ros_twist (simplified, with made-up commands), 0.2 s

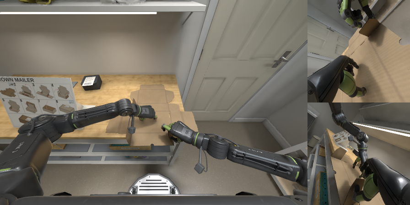R 330 -69 924, 33 47 -82, 46 68 57, 28, tips 15 17 107, 16 77 108, 6 44 74, -10 40 66, -22 39 59. L 449 30 876, 28 3 -96, -18 98 -2, 43, tips 10 -7 124, 14 -85 125, 6 -44 68, -9 -40 61, -21 -39 55. Base. Head 0 48. Camera 96 -2 1423, 67 0 -74, 0 -100 0

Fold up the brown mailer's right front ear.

right_twist: {linear: {x: 0.003, y: 0.118, z: -0.081}, angular: {x: 0.00, y: 0.00, z: 0.00}}
right_gripper: {position: 0.028}
right_thumb: {thumb_x: 0.005, thumb_y: -0.002, thumb_z: -0.003}
right_index: {index_x: 0.000, index_y: 0.000, index_z: 0.000}
right_middle: {middle_x: 0.000, middle_y: 0.000, middle_z: 0.000}
right_ring: {ring_x: 0.000, ring_y: 0.000, ring_z: 0.000}
right_little: {little_x: 0.000, little_y: 0.000, little_z: 0.000}
left_twist: {linear: {x: 0.000, y: 0.000, z: 0.000}, angular: {x: 0.00, y: 0.00, z: 0.00}}
left_gripper: {position: 0.040}
left_thumb: {thumb_x: -0.002, thumb_y: 0.020, thumb_z: 0.003}
left_index: {index_x: 0.000, index_y: -0.024, index_z: 0.004}
left_middle: {middle_x: 0.000, middle_y: 0.000, middle_z: -0.006}
left_ring: {ring_x: -0.005, ring_y: -0.005, ring_z: -0.002}
left_little: {little_x: -0.001, little_y: -0.005, little_z: -0.006}
cmd_vel: {linear: {x: 0.000, y: 0.000}, angular: {z: 0.00}}
head: {pan: 0.00, tilt: 0.00}
